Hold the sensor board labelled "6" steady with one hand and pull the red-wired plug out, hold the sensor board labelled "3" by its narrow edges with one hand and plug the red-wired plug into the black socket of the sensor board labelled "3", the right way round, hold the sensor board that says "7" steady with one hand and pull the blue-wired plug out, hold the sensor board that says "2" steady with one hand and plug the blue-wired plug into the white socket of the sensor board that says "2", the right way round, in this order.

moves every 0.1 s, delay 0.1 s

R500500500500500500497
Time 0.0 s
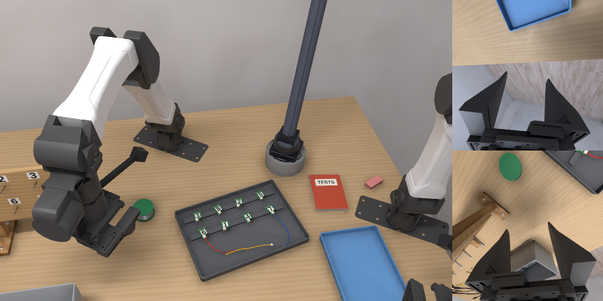C545 R445671373501600501591500458075 L574673323460590481586530459075

R503501501499498500500 L498500502502499500500
R508503503499495500492 L494499505504497500500
R514505505498491500500 L489497509508495500500
R519506506496487500491 L484496512511493499500
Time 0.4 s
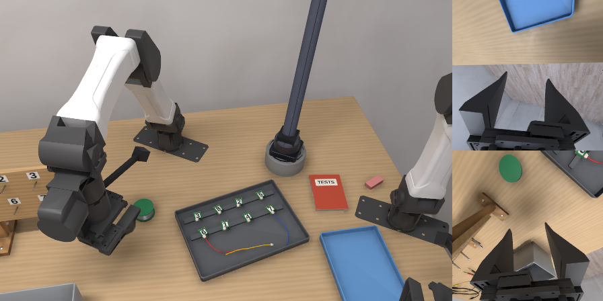C545 R447672374501600501592499462064 L573673324461590483587531463075

R523507507494484500500 L480495514514491499500
R526508508494482500491 L478494515515490499500
R527508508494481500500 L477494516515490499500
R528509508494480499491 L477494517516489499500
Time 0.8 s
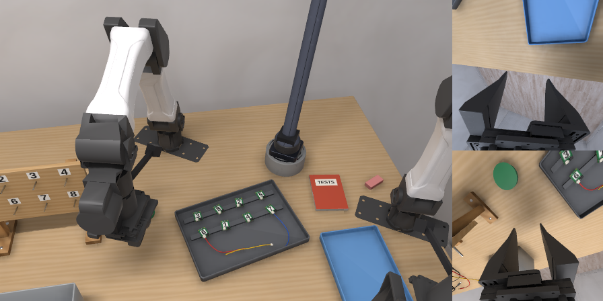C545 R456675377501600495599498483046 L565671330462592496591536480075

R528508508494481499500 L477495518516489499500
R529508508494481500493 L476494518516489499500
R529507508494481500500 L476494518516490499500
R529508509494481499500 L476493517517490500500
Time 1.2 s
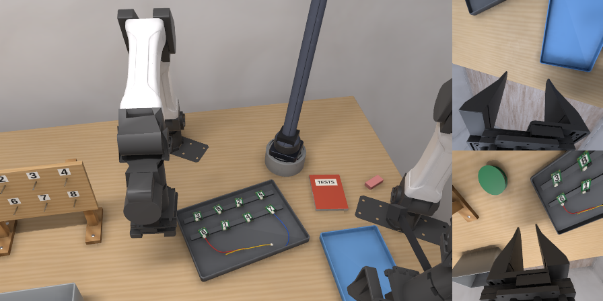C545 R467679380504599488600497509030 L556669337463592510593537502075

R528508509494481499500 L477493517517489500500
R528508509494481500500 L477493517516489500500
R527507508495482500500 L476494517516490500500
R525506507495483500500 L475494517516490500500
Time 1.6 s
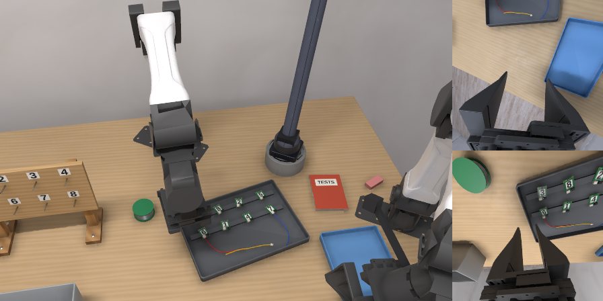C545 R479682384508598482594498534030 L547666344460588525591534523075

R520505506496487500500 L476495516515490499500
R514504505497490500500 L479494515514491499500
R508502503498494499500 L484496512511493500500
L488497509509495500500
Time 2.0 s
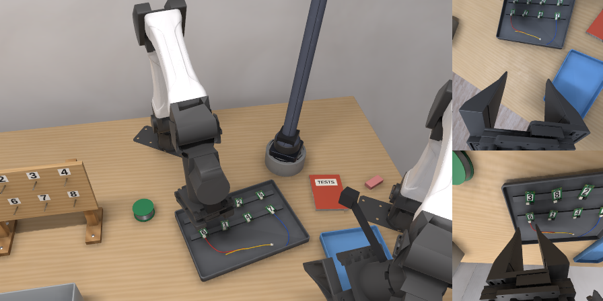C545 R486684386512597480587500549030 L538664350457583536587528541075

L493499506506497499500
R501499499
R501499499499499500500
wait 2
R502504499498499499500
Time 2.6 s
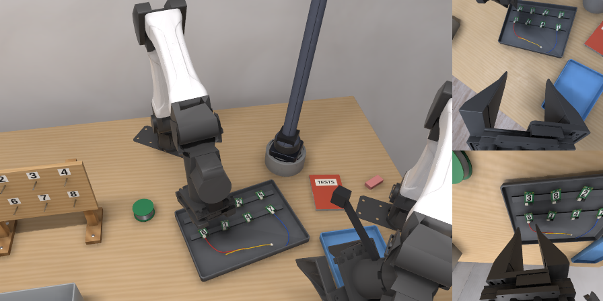C545 R486684386512597480586500550030 L536663351456581539586525545075

R503513499498498497500
R503518500498497496500
R504518501
R502513500499499498500
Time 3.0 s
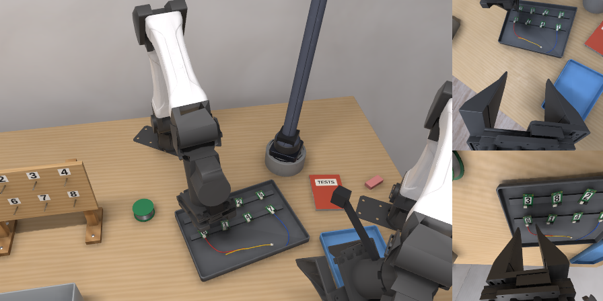C545 R487688386515597479586498552030 L536663351456581539586525545075

R500507500
hold
hold
R499503500
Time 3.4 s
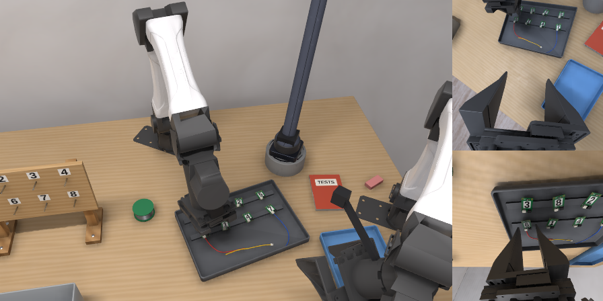C545 R487691386517596478585497552030 L536663351456581539586525545075

R499508501
R499513502502500499500
R499514502
R499512500
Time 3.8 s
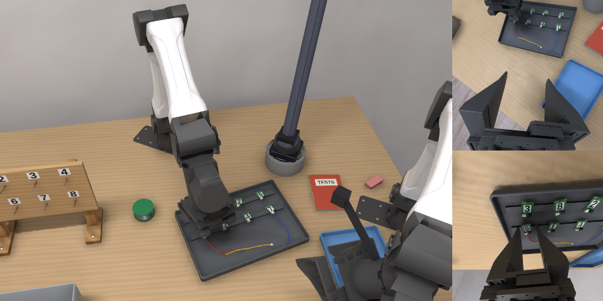C545 R487694386517596479585496552030 L536663351456581539586525545075

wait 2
R500503500
R500502500500499500480
R499502500
R499502500501500499500
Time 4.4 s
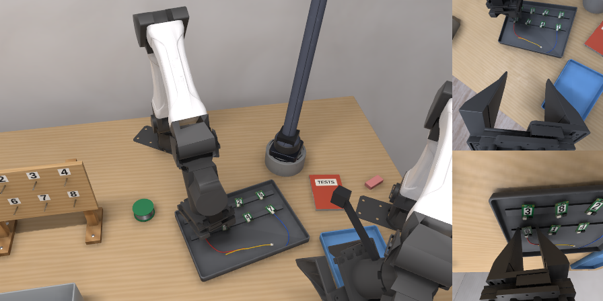C545 R487695386517596479585496552028 L536663351456581539586525545075

hold
R500500500
R500492500
R501482499500499499500
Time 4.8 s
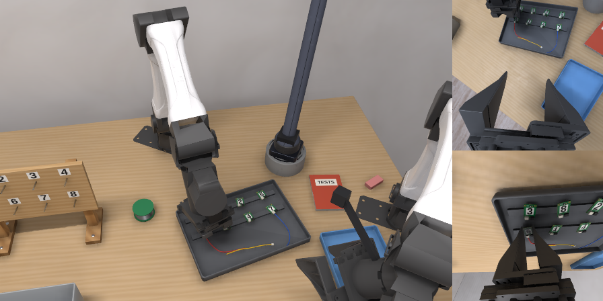C545 R487695386518596479585496552017 L536663351456581539586525545075

R504468498497499498500
R507459496494498496500
R511458493491496493500
R516465492488494491500 L499500502502499500500
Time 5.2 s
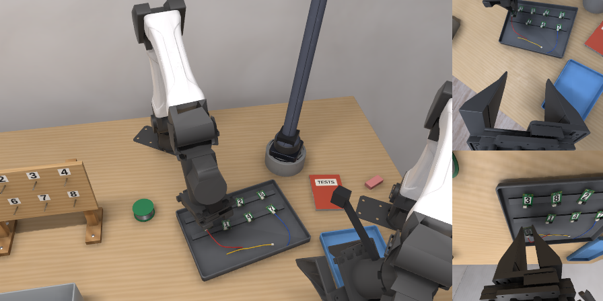C545 R488685386520595477584495554017 L536663351456581539586525545075

R519477492486493490500 L495499505504498500500
R520488492486493490500 L491498510507496500500
R520496491486493489500 L486496513511493500500
R520499491485493489500 L481495515514491499500
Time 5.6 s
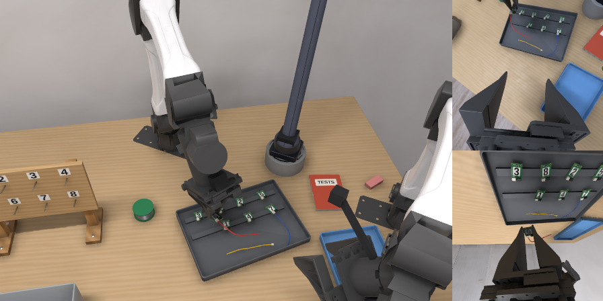C545 R494675382534587463579495561017 L534663353455579541584523549075

R520499491485493489500 L477493517516490500500
R520498491485493489500 L475493518517489500500
R518497491486493490500 L475495518517489500500
R516497493488494492500 L476496517514491500500
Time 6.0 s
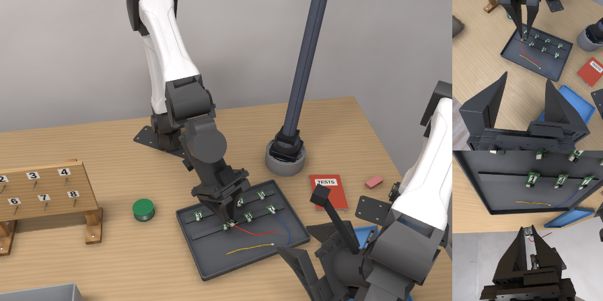C545 R502675379549572451573496568017 L526660359449570551577511563075

R513497496491495494500 L480499514509494500500
R510498498493496495500 L483502511505496500500
R506499499 L489503507
hold
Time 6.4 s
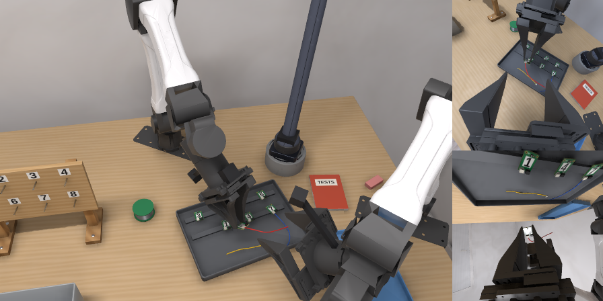C545 R507675376558561446568499573017 L518660364444562555570500571075

hold
hold
L496505503
L492511506
L489516510501501500500
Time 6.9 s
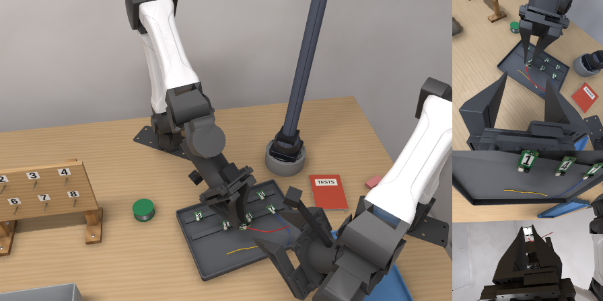C545 R507675376559560446568499573017 L516662365444562555570500571075

L486519512502502500500
L486521513
L487522513501501500460
L491519511501500500460
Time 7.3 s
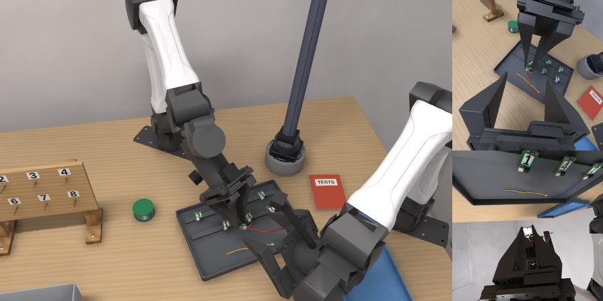C545 R507675376559560446568499573017 L512668369445561556571500570075

L494516508501500500460
L497510505500500500470
L498505503
hold
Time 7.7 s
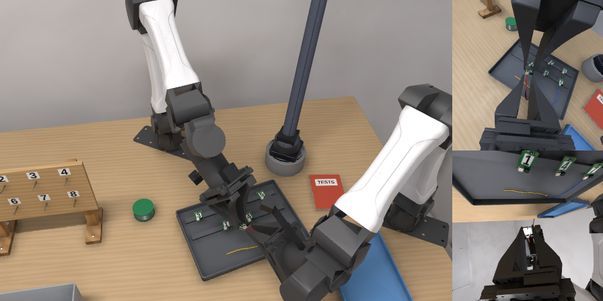C545 R507675376559560446568499573017 L509674372445561556571500570012

hold
L499501502500500500500
L497500503
L496500503499500501500
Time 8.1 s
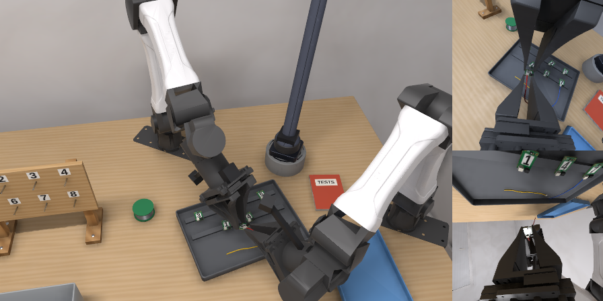C545 R507675376559560446568499573017 L508674373444561556571500570012

L496501502
hold
hold
L499499502499500500487
hold
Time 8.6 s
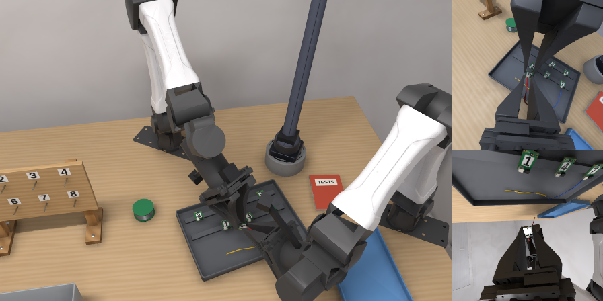C545 R507675376559560446568499573017 L507674373444561556571501570013

hold
hold
hold
hold
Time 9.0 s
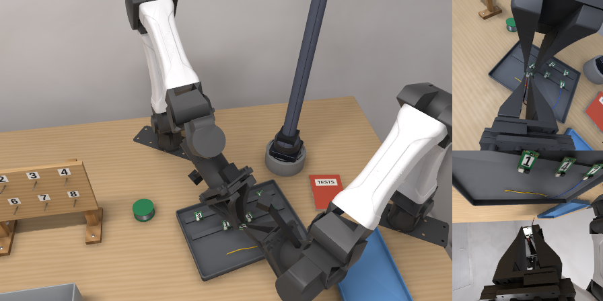C545 R507675376559560446568499573017 L507674373444561555571501571004

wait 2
R497508507503500502500 L498497500499500502500
R492518515508501505500 L498495499500500503500
R487527523513502507500 L498492498500500504500
R482534529517502509500 L497489497500500505500
R484533530
R491519518510501505500
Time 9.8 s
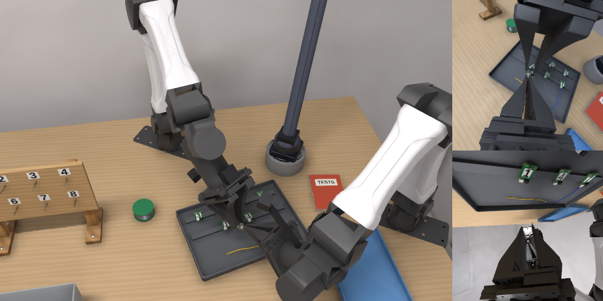C545 R504679380555567450570497572017 L507673372443560556570501571004

R496507506
hold
hold
R495502501503502502500 L504491496499500502500
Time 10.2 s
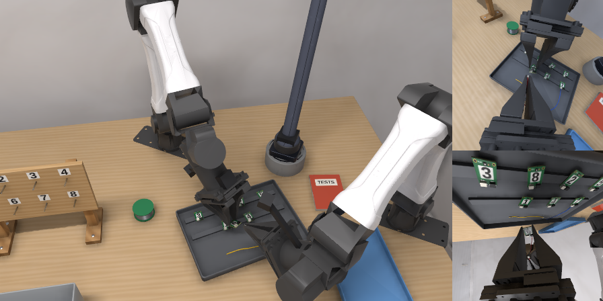C545 R503684384552572455570494571017 L507673372442560556570502571004

R491502502505503505500 L509488493499500501500
R488501502508505507500 L513486492499501500500
R485500502509506508500 L515488492500502499500
R482500502511507510500 L515490492500502498500
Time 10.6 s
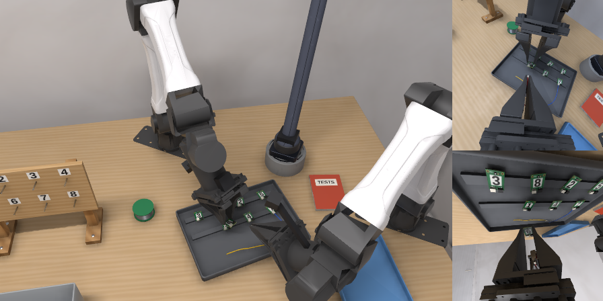C545 R499684385546579458573493568017 L511670370443560556571502570004

R480501503512508511500 L512492493
R481502502513508511500 L506495496
R481504502513508510500 L503498498
R483510502511508509500
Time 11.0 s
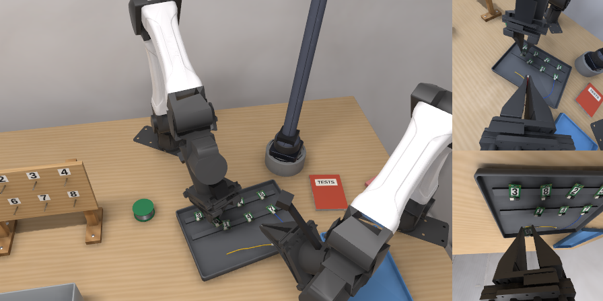C545 R492685386530590469580494559017 L515667368445561557572500569004

R485517503510507509500
R489520502508505507500
R492519500505503504500
R495514499502502502500
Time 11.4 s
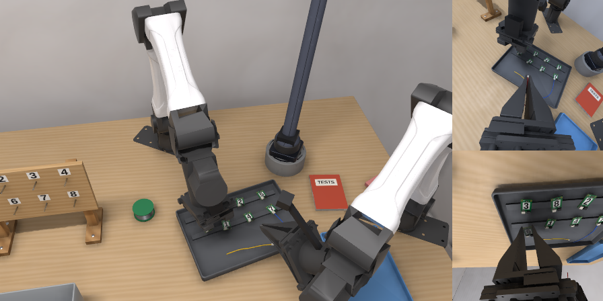C545 R487691387518596478585495552017 L515667368445561557572500569004

R497510500
R498509500
R498508501
R498506500
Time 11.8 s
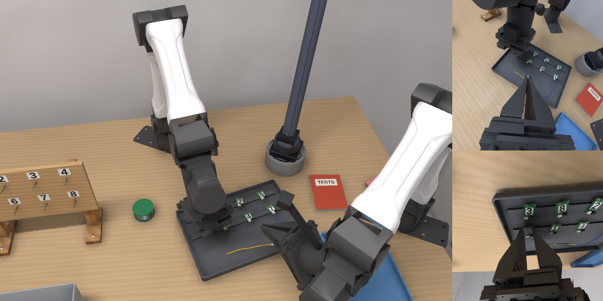C545 R486695387518596479586496551017 L515667368445561557572500569004

R498504500
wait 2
R499503500
R500502501500500500512
hold
R498502500500500500500
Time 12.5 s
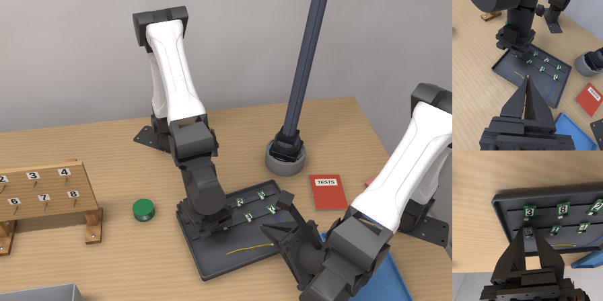C545 R487695387518596479585495552029 L515667368445561557572500569004

hold
R499500500
R499492501
R499483503500501500500
R498479509500507500500
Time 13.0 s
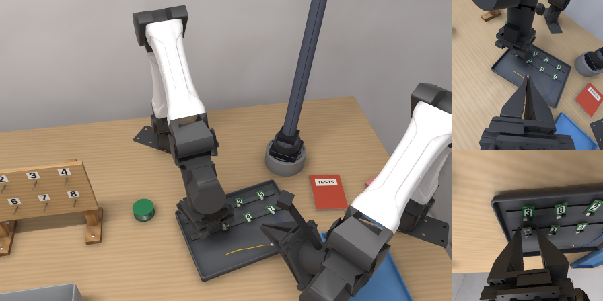C545 R486694388518596480585495552029 L515667368445561557572500569004

R495482516500513500500
R493490522500516501500
R493498524501515501500
R495507519501510501500
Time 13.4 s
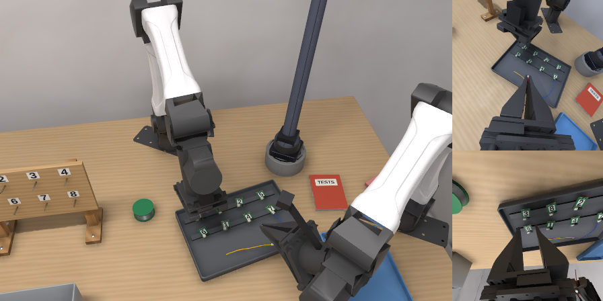C545 R485688394514596477593496537029 L515667368445561557572500569004

R497513511501506500500
R499511505
hold
hold
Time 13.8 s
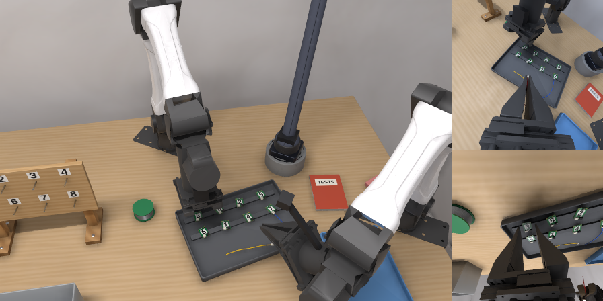C545 R484692398512597477595495530029 L515667368445561557572500569004

hold
R499506499499500501500
R498510498498500501500
R499512499
R500510500
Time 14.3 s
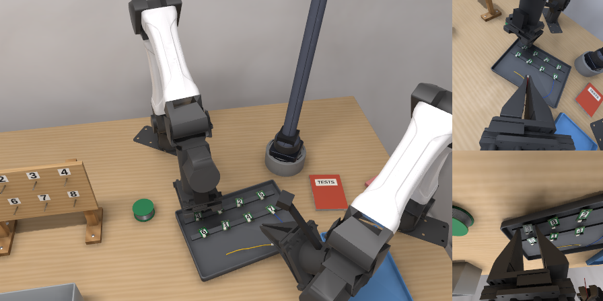C545 R483694397512596476595496530029 L515667368445561557572500569004

R500507500
R500504500500500501500
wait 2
R499502500
R499501500499500500481
R499500500
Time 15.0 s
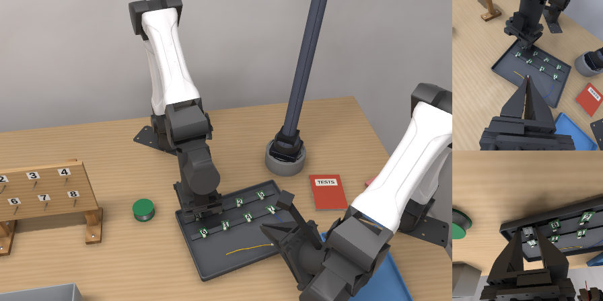C545 R483695397512596476595496530029 L515667368445561557572500569004

hold
hold
R499499500
R500492499499499501500
R502483497498498500500
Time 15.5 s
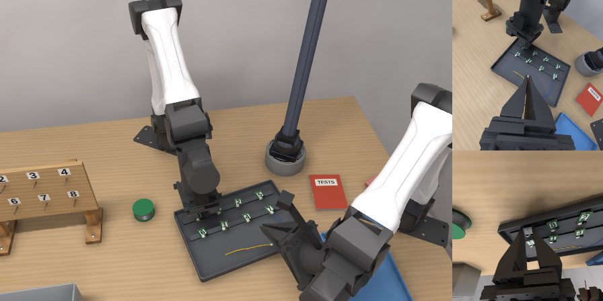C545 R484695397512596475595496530017 L515667368445561557572500569004

R508475491494495497500
R514473486489492495500
R518476484487490493500
R520481484486488492500
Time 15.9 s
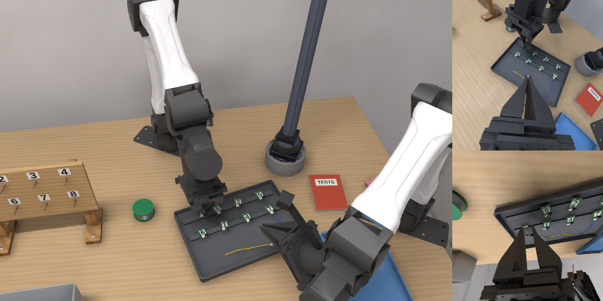C545 R487686394518593467593495538017 L515667368445561557572500569004

R521484482486488492500
R522486482485488492500
R522488482485488492500
R521489482486487492500
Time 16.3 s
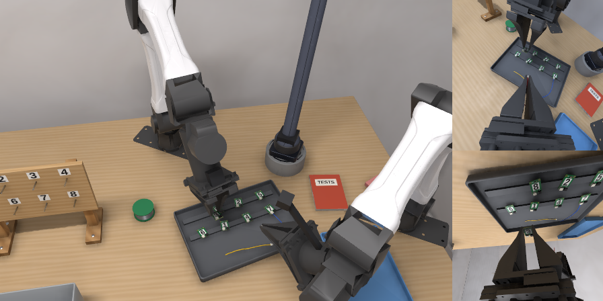C545 R495680387533583455585494552017 L515667368445561557572500569004

R521489482486487492500
R521490484486488492500
R518492485487489492500
R517492487489490493500 L499500500
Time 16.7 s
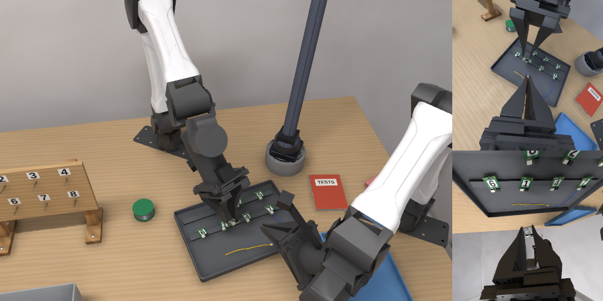C545 R503677380549569447575497566017 L515667368445561557572500569004

R515493490491492495500 L495505505499500499500
R509497493494495497500 L491510510
R504500497497497498500 L490514514
L491513512500500499500
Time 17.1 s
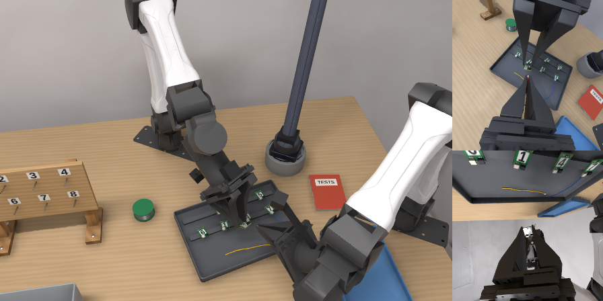C545 R507674376558560445569500573017 L512670371445562557572500569004

L494508507500500499500
hold
hold
hold
L501502503499500500500
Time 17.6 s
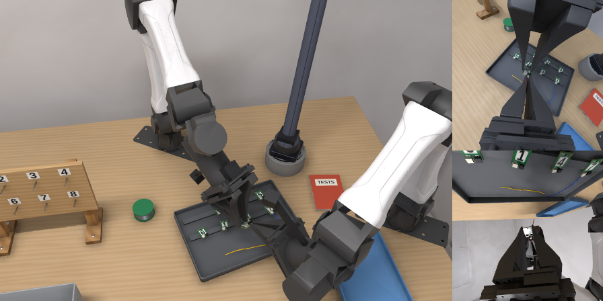C545 R508674376559559445568500573017 L510672373445562557572500569004

L501501505498499500500
L501502505499499500500
L499502503
L498503502500500500500
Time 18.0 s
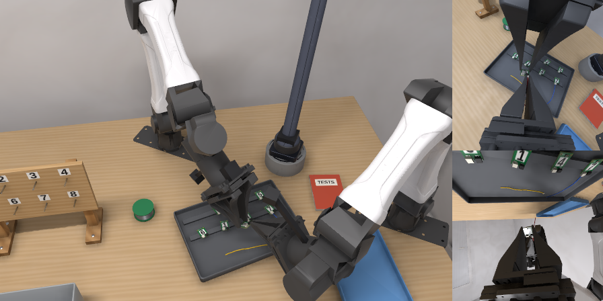C545 R508674376559559445568500573017 L511673374445562556571500570004

L499504503500500499500
hold
L500503502
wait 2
R513471484487497494500 L501510506500502497500
R525440470475495487500 L502516510499503494500
R533406459463493481500 L504523514499504491500
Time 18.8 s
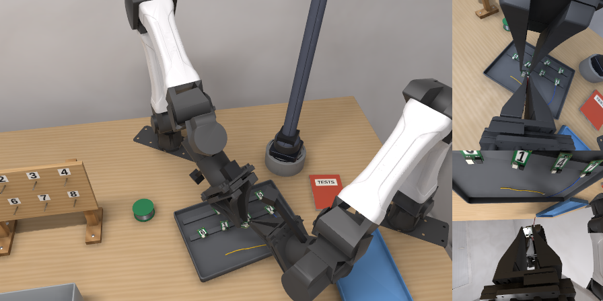C545 R508673376560558445568500574017 L510673375445562556571500570004

R541377452453491476500 L505529517499505489500
R542371452451490475500 L506530518499505489500
R541376453453490476500 L505529517
R534403460462492481500 L505524514499504491500
R526432468473495486500 L503517511500503494500
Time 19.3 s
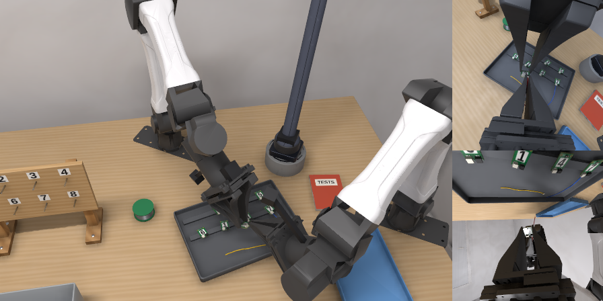C545 R508674376559559445568500573017 L510673375445562556571500570004

R518455476482496490500 L502513508500502495500
R511476484489498494500 L501509505500501497500
R506488490494499497500 L501506503500501498500
R503495495497499499500 L501504502500501499500
R503497496498499499500
L500504502
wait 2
R498504502502500501500 L500501500500500500500
R494511507505501503500 L500499500
R495512508 L500499500500500501500
R495512508 L500499501
R493512508506501503500
hold
R494512508
hold
R495511507505501503500
R497506504503500501500 L500500501500500500500
R499501500500500500500 L500501502500501499510
R501500500 L501501501500501499509
R500500499
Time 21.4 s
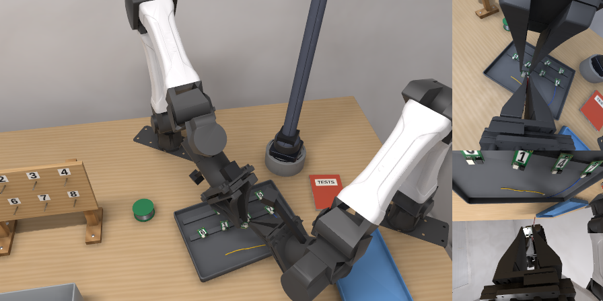C545 R508674376559559446568500574017 L510673375445562556571500570010

hold
L500500500500500500537
L503494497499500501500
L507487495499500501540
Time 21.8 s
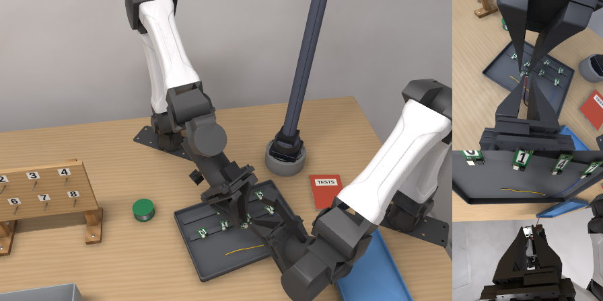C545 R508674376559560446568500574017 L510673375445562556571500570021

L511478489499500501532
R500499499 L513474485
R497500501502502501500 L513477485
R494501504505504503500 L511483488
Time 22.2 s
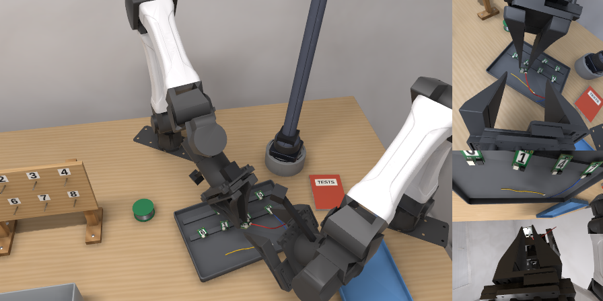C545 R507674376559560446568500574017 L514667371445562556571500570075

R490502508508506505500 L507489492
R485501509510509507500
R483501512512511508500
R482500513513511508500
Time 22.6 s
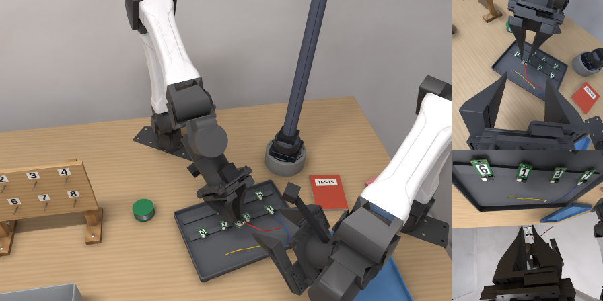C545 R504676379551569448573497568017 L517663368445562556571501570075

R482501513514511508500
R482503513514512508500
R481504514514512508500
R479505515515512509500
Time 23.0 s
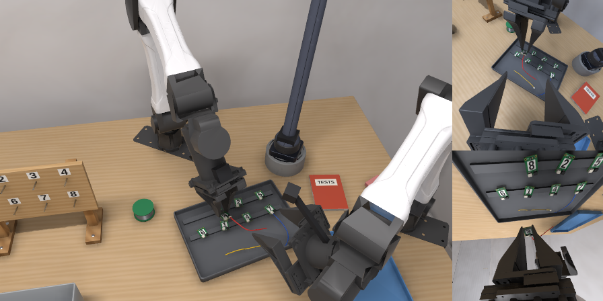C545 R497676384535582455583494555017 L517663368445562555571501570075

R480509516514511509500
R481516518512510508500
R483524520510509506500
R485530519508507504500
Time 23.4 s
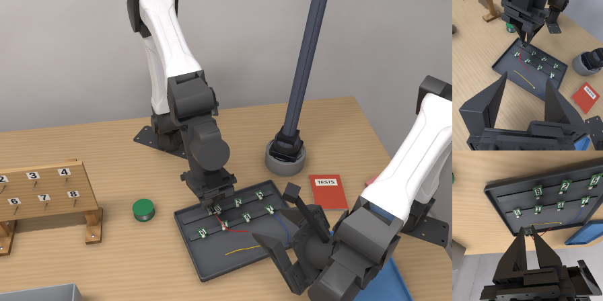C545 R489680391520592467591495542017 L517663368445562555571501570075

R489531517506504503500
R493527513504503503500
R496520507
R497514502
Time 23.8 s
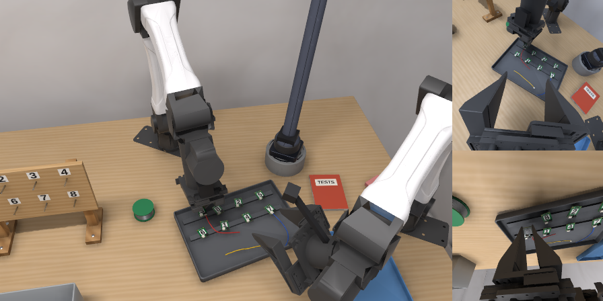C545 R485691397514596474593496536017 L517663368445562555571501570075

R498510500
R499509500
hold
hold
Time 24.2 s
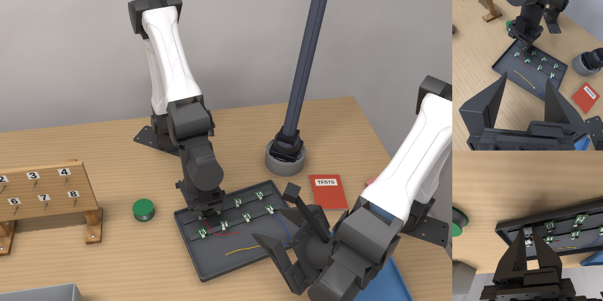C545 R485695398513596475594496535017 L517663368445562555571501570075

hold
R498501500
R498500500499500501512
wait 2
R498500499500500500500
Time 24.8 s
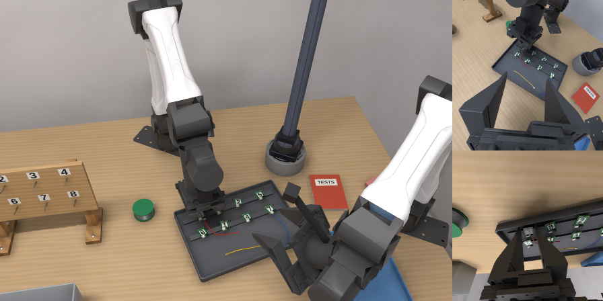C545 R485695398513596474594497535029 L517663368445562555571501570075

R499499499
R499490500
R501481500
R514476500500497500500
R529478501500494500500
